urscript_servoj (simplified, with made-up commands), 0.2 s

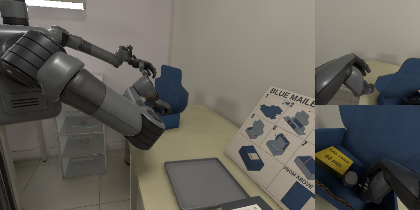R joints 46 27 -64 101 17 -84 77, 573 20 21, 0 0 -100, 100 -4 0, 43, tips 17 14 124, 26 73 125, 6 73 125, -14 43 56. L joints 73 87 -93 86 -12 28 162, 660 280 201, 6 -74 -67, -100 -8 0, 35, tips 17 -21 123, 26 -72 125, 6 -72 125, -13 -40 67. Torso joints 624. Base. Camera 74 -711 407, 52 79 -32, 84 -53 4
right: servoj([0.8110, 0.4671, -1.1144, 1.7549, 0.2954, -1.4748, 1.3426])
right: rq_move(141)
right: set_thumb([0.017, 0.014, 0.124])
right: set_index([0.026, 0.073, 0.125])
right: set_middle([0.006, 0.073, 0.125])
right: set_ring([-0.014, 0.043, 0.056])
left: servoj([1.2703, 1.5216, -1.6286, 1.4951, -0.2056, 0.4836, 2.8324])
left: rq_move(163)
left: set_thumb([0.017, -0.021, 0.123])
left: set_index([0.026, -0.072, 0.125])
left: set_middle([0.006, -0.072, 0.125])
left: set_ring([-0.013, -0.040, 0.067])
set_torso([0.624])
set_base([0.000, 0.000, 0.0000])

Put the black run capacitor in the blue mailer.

right: rq_move(137)
right: set_thumb([0.017, 0.013, 0.124])
right: set_index([0.026, 0.074, 0.125])
right: set_middle([0.006, 0.074, 0.125])
right: set_ring([-0.013, 0.043, 0.056])
left: set_index([0.025, -0.072, 0.125])
set_base([0.000, 0.000, 0.0002])
